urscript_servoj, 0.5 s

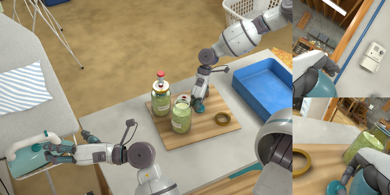R joints 88 49 -119 87 135 -41 -93, 587 -224 34, 0 3 -100, -15 99 3, 2, tips 24 40 134, 27 71 136, 8 54 84. L joints 9 44 8 132 -16 -69 117, 627 502 474, 95 0 -31, -10 -95 -31, 119, tips 21 14 152, 30 -130 154, 6 -130 154. Torso joints 556. Base. Camera -82 897 1481, 46 -51 -73, -77 -64 -4
servoj([1.5428, 0.8510, -2.0701, 1.5130, 2.3566, -0.7205, -1.6275]) # right
rq_move(250) # right
set_thumb([0.024, 0.040, 0.134]) # right
set_index([0.027, 0.071, 0.136]) # right
set_middle([0.008, 0.054, 0.084]) # right
servoj([0.1574, 0.7680, 0.1441, 2.2969, -0.2708, -1.2047, 2.0410]) # left
rq_move(0) # left
set_thumb([0.021, 0.014, 0.152]) # left
set_index([0.030, -0.130, 0.154]) # left
set_middle([0.006, -0.130, 0.154]) # left
set_torso([0.556])
set_base([0.000, 0.000, 0.0000])

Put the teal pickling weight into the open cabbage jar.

servoj([1.6071, 0.8817, -2.0810, 1.5742, 2.3356, -0.7374, -1.5726]) # right
rq_move(255) # right
set_thumb([0.024, 0.047, 0.131]) # right
set_index([0.028, 0.064, 0.133]) # right
set_middle([0.008, 0.055, 0.079]) # right
servoj([0.1568, 0.7684, 0.1457, 2.2981, -0.2700, -1.2048, 2.0412]) # left
set_thumb([0.021, 0.013, 0.152]) # left
set_base([0.000, 0.000, -0.0003])
